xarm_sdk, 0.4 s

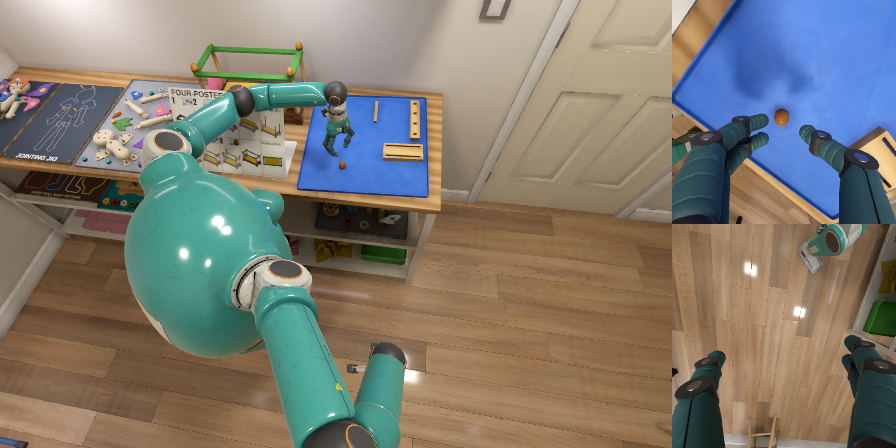R 112 -456 64, 1 1 -100, 64 77 1, 126, tips 0 -75 146, 12 74 147, -12 74 147. L 540 170 98, 0 -1 -100, 100 -10 0, 33, tips 0 26 146, 12 -25 146, -12 -25 147. Base. Camera -9 -498 1024, 30 41 -86, 74 -67 -5
right.set_servo_cartesian([111.9, -455.7, 64.1, 179.4, 0.0, 140.0])
right.set_gripper_position(850)
right.move_thumb(0.0, -74.9, 145.6)
right.move_index(11.5, 73.7, 146.7)
right.move_middle(-11.5, 73.7, 146.7)
left.set_servo_cartesian([540.0, 170.5, 97.8, 179.8, 0.5, 84.4])
left.set_gripper_position(225)
left.move_thumb(0.0, 25.8, 145.6)
left.move_index(11.5, -24.8, 146.3)
left.move_middle(-11.5, -24.5, 146.7)
base.move(0.0, 0.0, 0.0)

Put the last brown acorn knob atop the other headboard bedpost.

right.set_servo_cartesian([111.9, -455.6, 64.2, 179.4, 0.0, 140.0])
right.move_index(11.5, 73.6, 146.8)
right.move_middle(-11.5, 73.6, 146.8)
left.set_servo_cartesian([539.2, 153.0, 67.0, 179.9, 0.9, 87.3])
left.set_gripper_position(223)
left.move_thumb(0.0, 25.9, 145.6)
left.move_index(11.5, -24.9, 146.3)
left.move_middle(-11.5, -24.1, 146.5)
base.move(0.1, 0.0, 0.0)
